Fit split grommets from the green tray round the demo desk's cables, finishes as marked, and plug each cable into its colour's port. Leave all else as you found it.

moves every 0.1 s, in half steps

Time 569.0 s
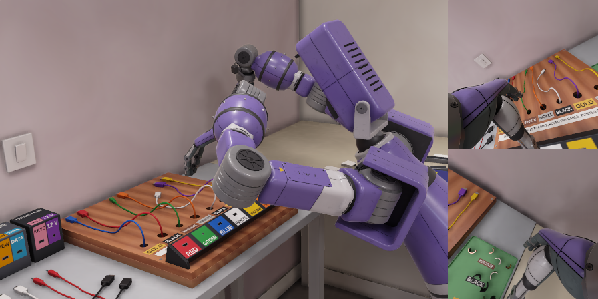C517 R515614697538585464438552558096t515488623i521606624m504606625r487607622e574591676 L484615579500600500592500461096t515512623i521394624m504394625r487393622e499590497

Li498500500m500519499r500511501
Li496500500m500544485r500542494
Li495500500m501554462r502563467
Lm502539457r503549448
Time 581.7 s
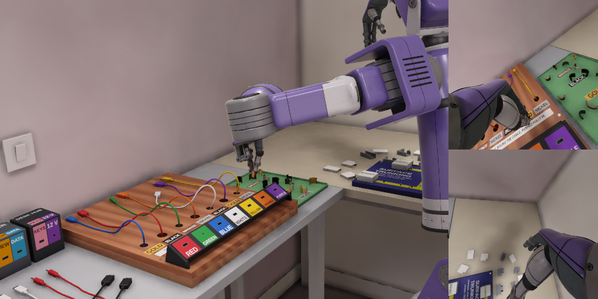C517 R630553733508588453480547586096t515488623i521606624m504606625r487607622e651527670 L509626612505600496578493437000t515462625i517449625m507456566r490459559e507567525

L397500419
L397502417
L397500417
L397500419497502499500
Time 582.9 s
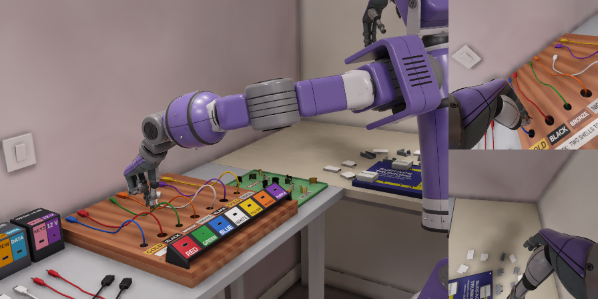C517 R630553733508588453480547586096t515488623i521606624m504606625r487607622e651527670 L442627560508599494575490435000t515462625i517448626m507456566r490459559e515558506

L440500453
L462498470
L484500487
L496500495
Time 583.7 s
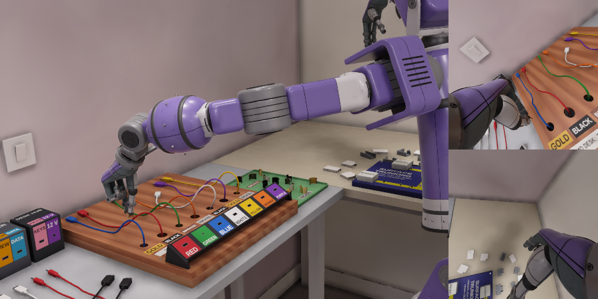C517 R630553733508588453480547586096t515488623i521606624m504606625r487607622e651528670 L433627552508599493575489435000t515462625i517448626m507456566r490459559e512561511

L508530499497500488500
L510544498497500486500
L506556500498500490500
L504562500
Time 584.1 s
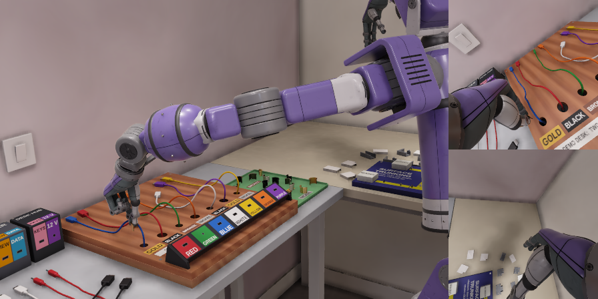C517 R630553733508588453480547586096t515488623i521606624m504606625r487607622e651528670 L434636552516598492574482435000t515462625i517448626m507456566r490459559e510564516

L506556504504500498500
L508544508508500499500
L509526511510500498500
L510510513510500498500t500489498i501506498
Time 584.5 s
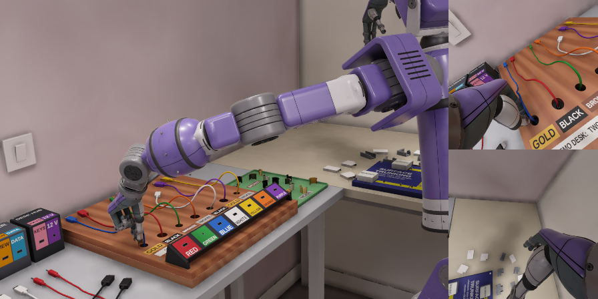C517 R630553733508588453480547586096t515488623i521606624m504606625r487607622e651528670 L436645554518598496574484434000t515462625i517448626m507456566r490459559e509568518

L508502510508500499500
L504500505
L503500501502500499500t501487497i501507498
hold
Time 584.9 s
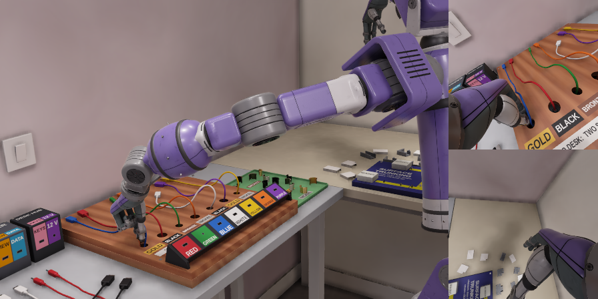C517 R630553733508588453480547586096t515488623i521606624m504606625r487607622e651528670 L437646555519598500574486434000t513461626i517449625m507456566r490459559e510568517

L500500500
hold
hold
L501502502500502496500
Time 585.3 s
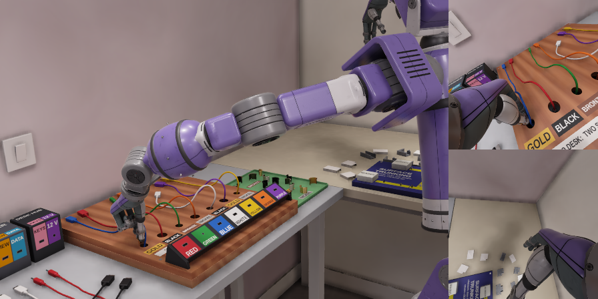C517 R630553733508588453480547586096t515488623i521606624m504606625r487607622e651528670 L437646555519598500574486434000t513460626i516448626m507456566r490459559e510568517

L501504502503502492500
L501504502
hold
L501502497
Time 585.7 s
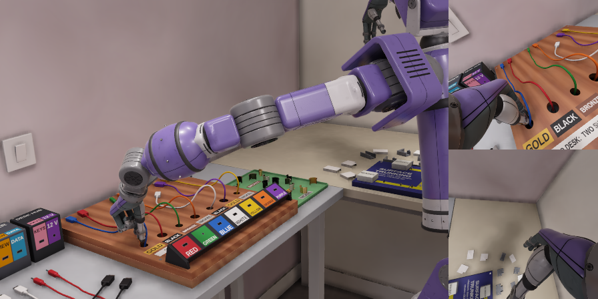C517 R630553733508588453480547586096t515488623i521606624m504606625r487607622e651528670 L438646556522597501572484433000t513460626i516448626m507456566r490459559e509569519

hold
L499502498
hold
L499504498498500501500
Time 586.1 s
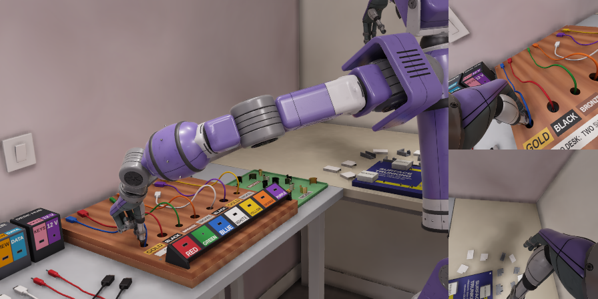C517 R630553733508588453480547586096t515488623i521606624m504606625r487607622e651528670 L438646555522598501572484433000t513459626i516447626m507456566r490459559e509569519

L498504501494500502500
L499504503493500503500
L501506502493500505500
L500506500495500509500
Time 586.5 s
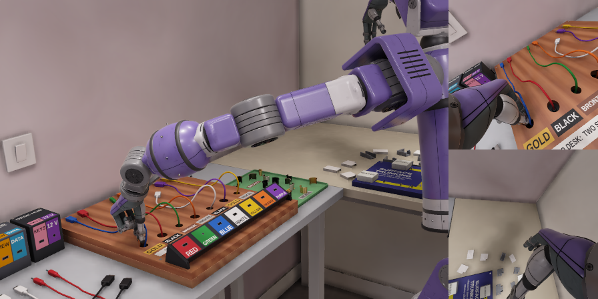C517 R630553733508588453480547586096t515488623i521606624m504606625r487607622e651528670 L438647556520598497573483434000t513459626i516448626m507456566r490459559e509569519

L503506503497500514500
L505506502501500519500
L507508501508500518500
L506508500511500517500
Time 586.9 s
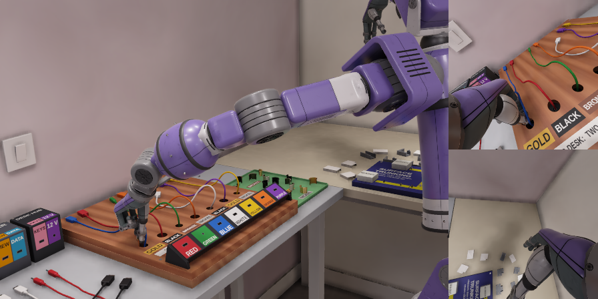C517 R630553733508588453480547586096t515488623i521606624m504606625r487607622e651528670 L438647556508600499575493434000t512459626i516448626m507456566r490459559e511565513

L504508500514500518500
L504510500517500519500
L504510498518500517500
L502510499511500511500
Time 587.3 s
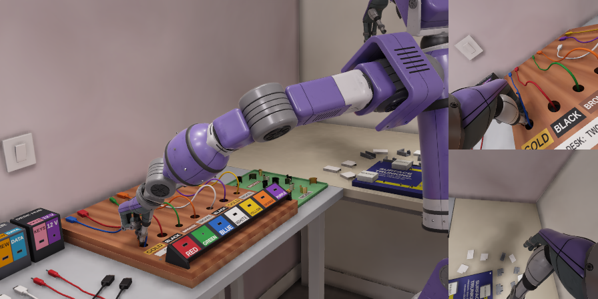C517 R630553733508588453480547586096t515488623i521606624m504606625r487607622e651528670 L438647556495599510574511434000t512459626i516448626m507456566r490459559e514562509

hold
hold
hold
L501502502
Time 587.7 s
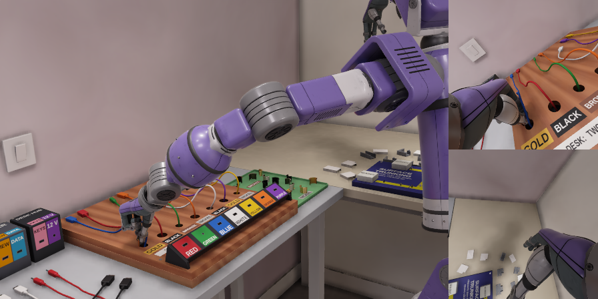C517 R630553733508588453480547586096t515488623i521606624m504606625r487607622e651528670 L438647556492599512574513434000t513459626i516447626m507456566r490459559e514562508

L501498502
L498498501502498495500
L498498501506498489500
L500500500509498485500
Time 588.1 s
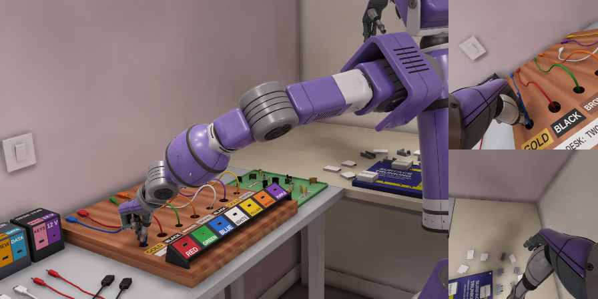C517 R630553733508588453480547586096t515488623i521606624m504606625r487607622e651528670 L438647555497599513575511435000t512459626i516448626m507456566r490459559e514562508

L501500502507498486500
L501500502504498490500
hold
L500500500500500500500
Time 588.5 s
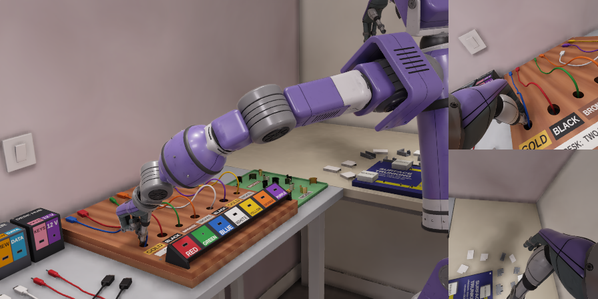C517 R630552733508588453480547586096t515488623i521606624m504606625r487607622e651527670 L439647556504598517577508437000t512459625i516448626m507456566r490459559e513563510

hold
hold
L498498501498500494500
L498496501497498488500
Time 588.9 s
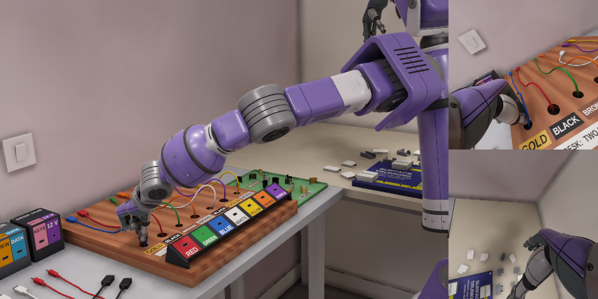C517 R630552733508588453480547586096t515488623i521606624m504606625r487607622e651527670 L439646556505599516577507436000t512459625i516448626m507456566r490459559e513563510

L496498502496498480500
L496500502494498474500
L494502500493496473500
L496502500494496474500
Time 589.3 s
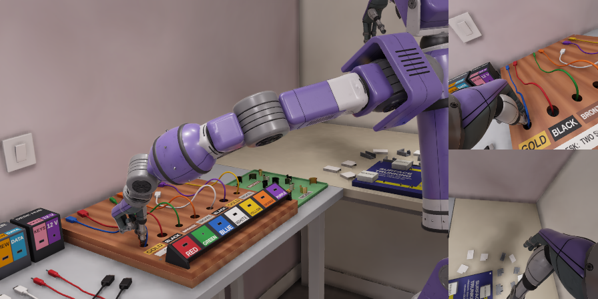C517 R630552733508588453480547586096t515488623i521606624m504606625r487607622e651527670 L438646556522597513578491438000t512459625i516448626m507456566r490459559e510568516

L498500501495498483500
hold
hold
hold
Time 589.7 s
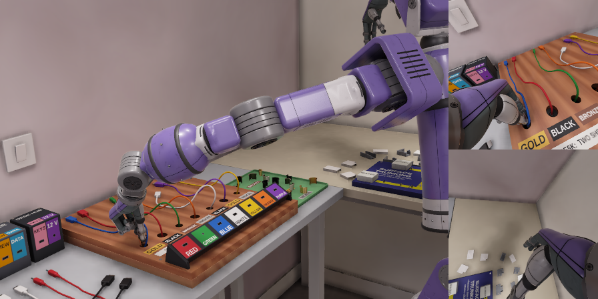C517 R630552733508588453480547586096t515488623i521606624m504606625r487607622e651527670 L438646556529595511578483439000t512459625i516448626m507456566r490459559e509570520

hold
hold
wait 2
Le503510497
Le505516496
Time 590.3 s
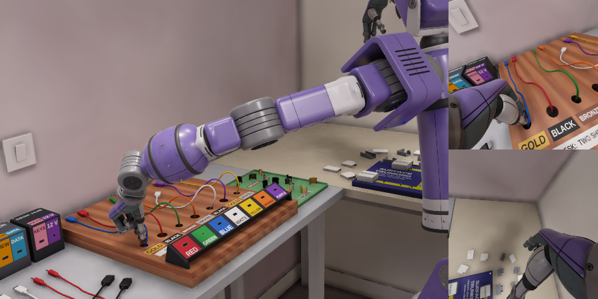C517 R630553733508588453480547586096t515488623i521606624m504606625r487607622e651527670 L438646556529595511578484439000t512459625i516448626m507456566r490459559e509570520

hold
Le505514496
Le505518496
Le505518496
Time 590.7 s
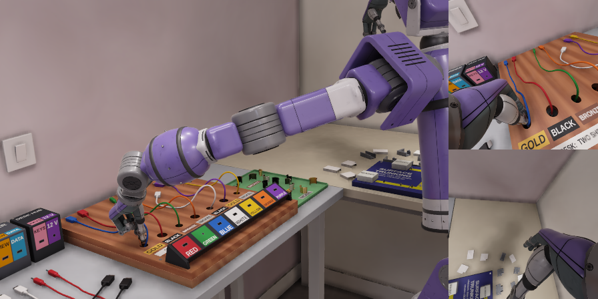C517 R630553733508588453480547586096t515488623i521606624m504606625r487607622e651528670 L438646556529595511577483439000t512459625i516448626m507456566r490459559e510573519

Le507520495
Le508528494
Le507526497
Le506520500
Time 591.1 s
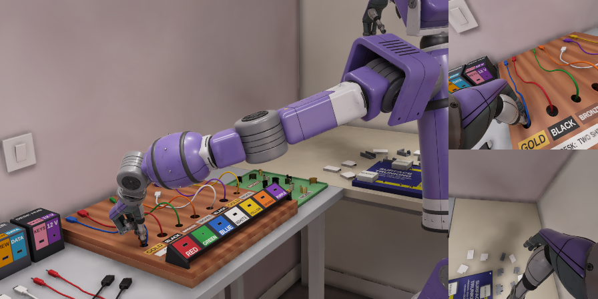C517 R630552733508588453480547586096t515488623i521606624m504606625r487607622e651527670 L438646556529595511577483439000t512459625i516448626m507456566r490459559e511577519

Le504520500
Le505522502
Le506524504
L500500500502500499500
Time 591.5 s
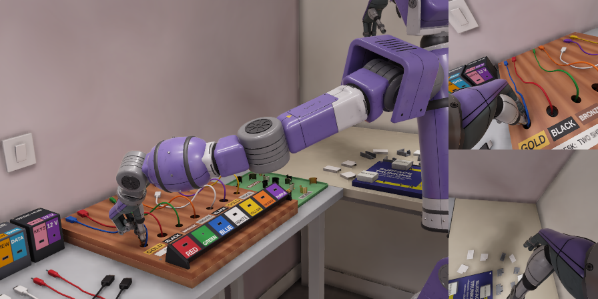C517 R630552733508588453480547586096t515488623i521606624m504606625r487607622e651527670 L438646556529595511578484439000t512459625i516448626m507456566r490459559e512581519

L499502498504500498500
L498502501504500498500e498514512
L498504501
L500504500
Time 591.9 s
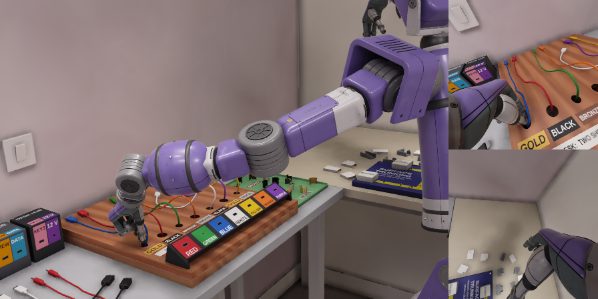C517 R630553733508588453480547586096t515488623i521606624m504606625r487607622e651527670 L438647556530595513577484439000t512459625i516448626m507456566r490459559e512584521

hold
L499500498
L497502499
hold
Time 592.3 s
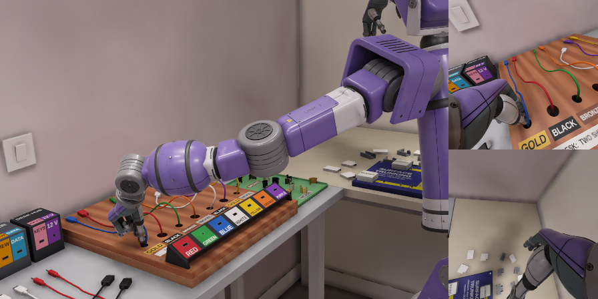C517 R630553733508588453480547586096t515488623i521606624m504606625r487607622e651527670 L438647555530595513577484439000t512459625i516448626m507456566r490459559e512584521

L500502500496500502500
L500502500495500504500
L501504502493500505500
L501504502494500507500
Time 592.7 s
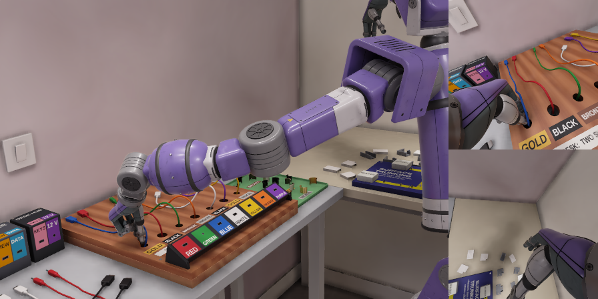C517 R630553733508588453480547586096t515488623i521606624m504606625r487607622e651527670 L438647556526596509578484439000t512459626i516448626m507456566r490459559e513583518

L503506503496500512500
L503504503502500516500
L505502502509500518500
L504502500513500516500
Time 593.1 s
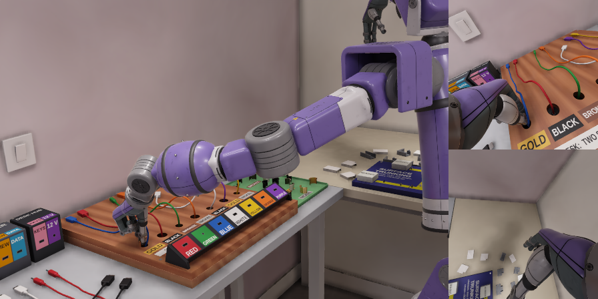C517 R630553733508588453480547586096t515488623i521606624m504606625r487607622e651527670 L438648556516598512579495439000t512459626i516448626m507456566r490459559e516582512

L502502499515500515500
L502504499518500517500
L502504499520500518500
L501504497516500513500
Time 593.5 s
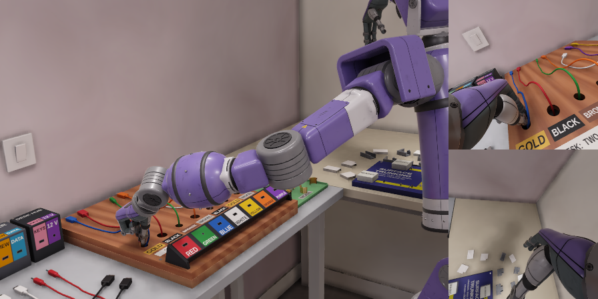C517 R630553733508588453480547586096t515488623i521606624m504606625r487607622e651527670 L439648556504597524579512439000t511460626i516448626m507456566r490459559e521585506

L500504500509500507500
hold
hold
L498502501
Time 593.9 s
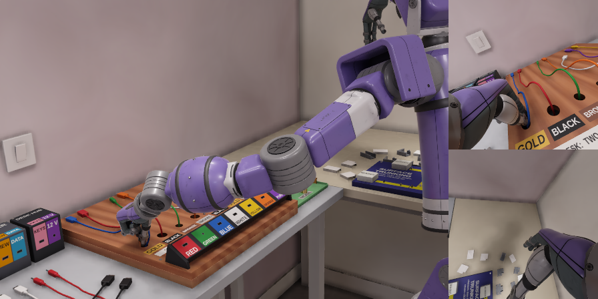C517 R630553733508588453480547586096t515488623i521606624m504606625r487607622e651527670 L439648556502597526578514440000t511460626i517448626m507456566r490459559e522588505

L500500500500500500500
hold
hold
hold
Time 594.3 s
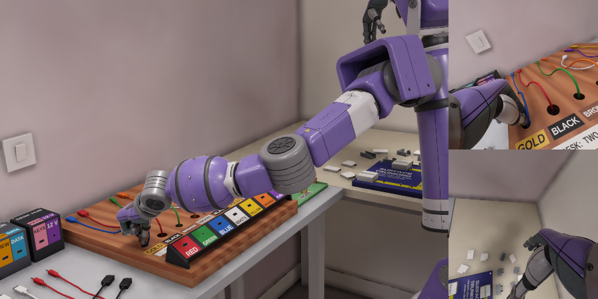C517 R630553733508588453480547586096t515488623i521606624m504606625r487607622e651527670 L439648555503597526578514440000t511460626i517448626m507456566r490459559e523587504

L500500500500500500500
hold
hold
hold
L500500500
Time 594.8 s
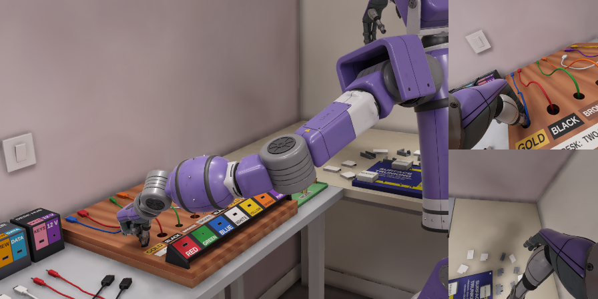C517 R630552733508588453480547586096t515488623i521606624m504606625r487607622e651527670 L439648555503597526578514439000t511460626i517448626m507456566r490459559e523587504

hold
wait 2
Lt504488497
Lt504492498i501504499m500501502r500500501
Lt504500499i500497500m500501505r500501504
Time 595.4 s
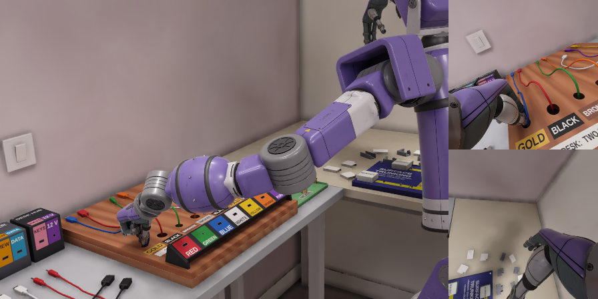C517 R630552733508588453480547586096t515488623i521606624m504606625r487607622e651527670 L439648555503597526578514440000t512460626i517448626m507456567r490459560e523587504

Lt504506499i499491500m500500506r500501506
Lt503507499i498488501m500500506r500501505
Lt504507499i499492499r500500503
Lt504507499i500497499
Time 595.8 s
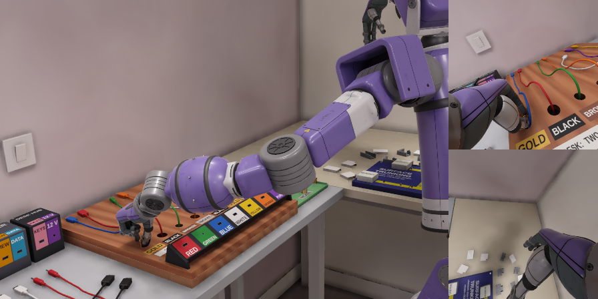C517 R630553733508588453480547586096t515488623i521606624m504606625r487607622e651527670 L438648555502597526578514440002t513464623i516438626m507456574r490460566e523587504

Lt504507500i500501499
hold
Lt504506501
L500500500t504506502
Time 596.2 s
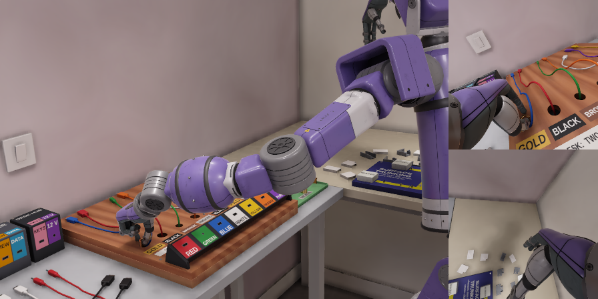C517 R630553733509588453480547586096t515488623i521606624m504606625r487607622e651527670 L438648555502597526578514440003t514466622i516439625m507456574r490460566e523587504

L500500500502498499500t504507502
L501498497t503506502
L503496497t503505502
L504492498
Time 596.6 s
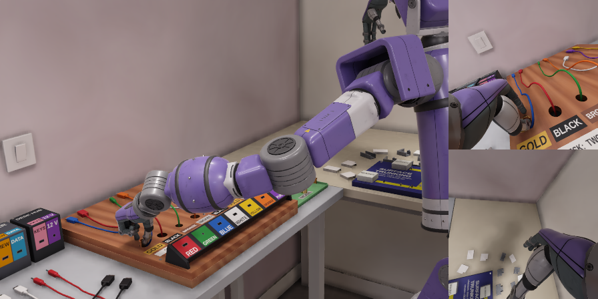C517 R630553733508588453480547586096t515488623i521606624m504606625r487607622e651527670 L438647555502596527579515440005t515468624i516439625m507456574r490460566e523588504

L504486498t503505502
L502480499
L495478504t501502501
L490482506
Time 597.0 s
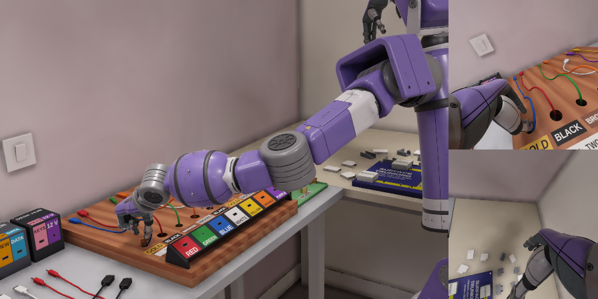C517 R630553733508588453480547586096t515488623i521606624m504606625r487607622e651527670 L438643556502596527579515440009t517472625i516439625m507456574r490460566e523585503

L488488507t499498500
L490496506t498496499
Lt498496499
hold
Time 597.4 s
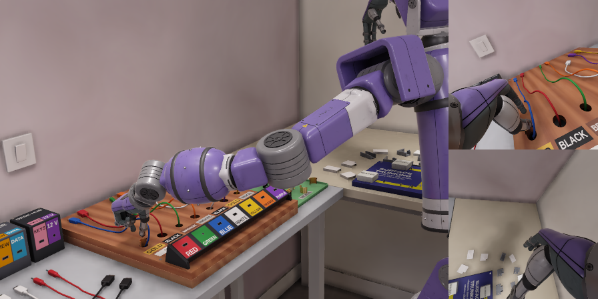C517 R630553733508588453480547586096t515488623i521606624m504606625r487607622e651527670 L436643557502596527579515440006t516468625i516439625m507456574r490460566e521585505

hold
L499500498497498503500
L500500494495496509500
L500500489491492515500
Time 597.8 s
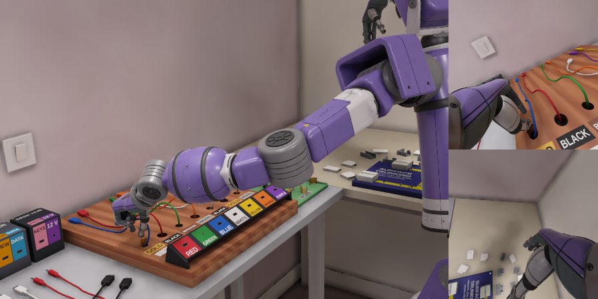C517 R630553733508588453480547586096t515488623i521606624m504606625r487607622e651527670 L436643556498597524580516442005t515468625i516439625m507456574r490460566e522584504

L500502485487488521500
L500502485486488523500e512468467
L502504488488490522500e507470475
L500508496493494514500e502482490
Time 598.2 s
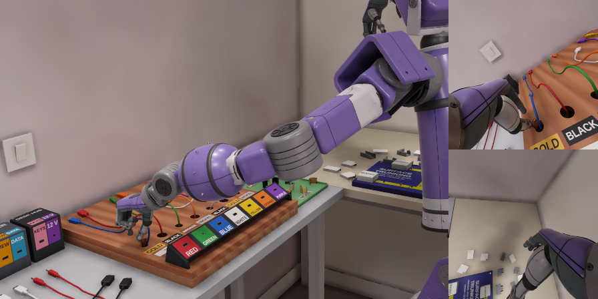C517 R630552733508588453480547586096t515488623i521606624m504606625r487607622e651527670 L435643552480597514581524446005t515468625i516439625m507456574r490460566e524579498

L500510500
L500512500
L499514498
L498514501
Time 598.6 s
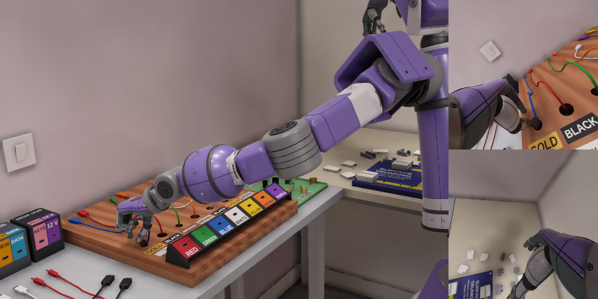C517 R630553733508588453480547586096t515488623i521606624m504606625r487607622e651527670 L435645553480597513581524447003t515466624i516439625m507456574r490460566e524578498

L498512501
L499512503
L499510503t500502500
L499498503
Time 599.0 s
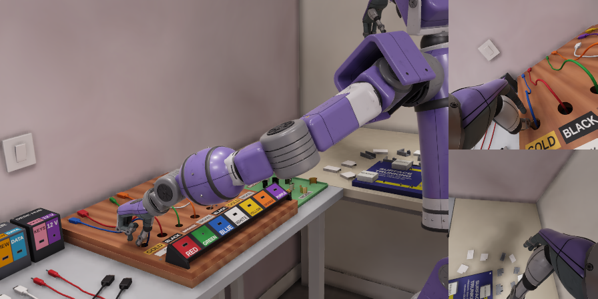C517 R630553733508588453480547586096t515488623i521606624m504606625r487607622e651527670 L435647553480597513581524447004t515466624i516439625m507456574r490460566e523578499

L499486503501500497500
L500482504505504491500e494492502
L501484508510510483500e492500512
L502488510514512477500
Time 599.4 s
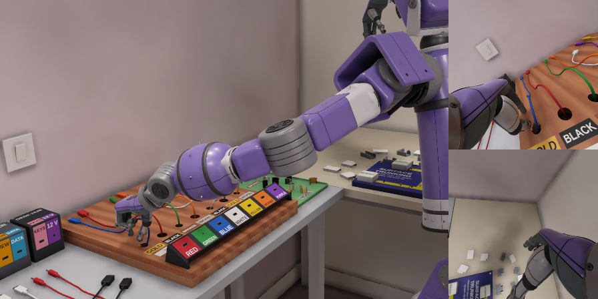C517 R630553733508588453480547586096t515488623i521606624m504606625r487607622e651528670 L435644555492598520580518444005t515468624i516439625m507456574r490460566e522579501

L501490513514512477500
L500494511510510483500t500499500
L500496506506508489500
L501498502504504494500
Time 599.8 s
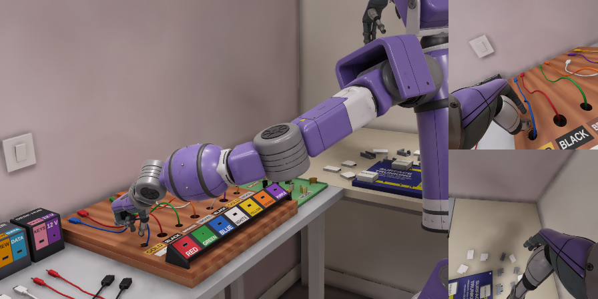C517 R630553733508588453480547586096t515488623i521606624m504606625r487607622e651528670 L436642557502597526578514440004t515467624i516439625m507456574r490460566e520581505

hold
L500500500
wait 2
L500490500
L500476500
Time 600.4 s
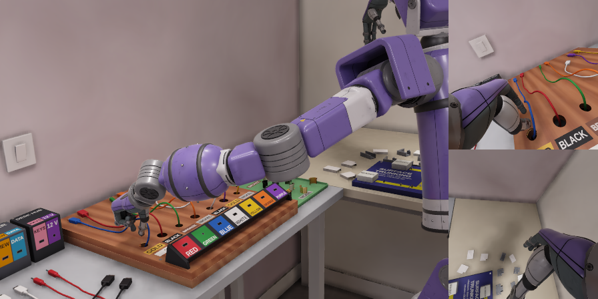C517 R630553733508588453480547586096t515488623i521606624m504606625r487607622e651528670 L436642557503596526579514440004t515467624i516439625m507456574r490460566e520581505

L500456500
L501436502
L508424508
L518418518498500501500
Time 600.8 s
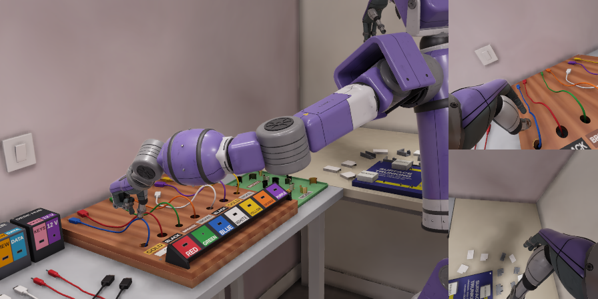C517 R630553733508588453480547586096t515488623i521606624m504606625r487607622e651528670 L436629558502596526579514440004t515467624i516439625m507456574r490460566e521576501

Re499500498 L545442546494500500500e514482477
L573466578489502500500
L589478595487502501500
L590486597487500501500
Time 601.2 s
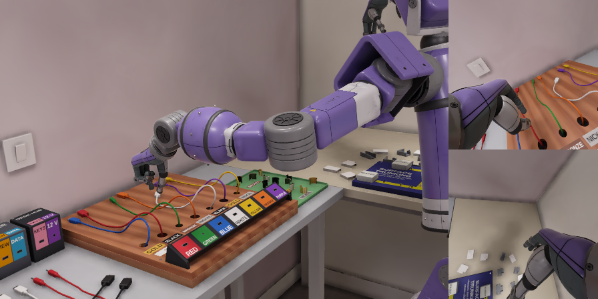C517 R630553733509588453480547586096t515488623i521606624m504606625r487607622e651527670 L450620571502598519578511438004t515467624i516439625m507456574r490460566e523573497

L593486600487502501500
L592486596487502501500
L593486600487500499500
L591486599487500499500
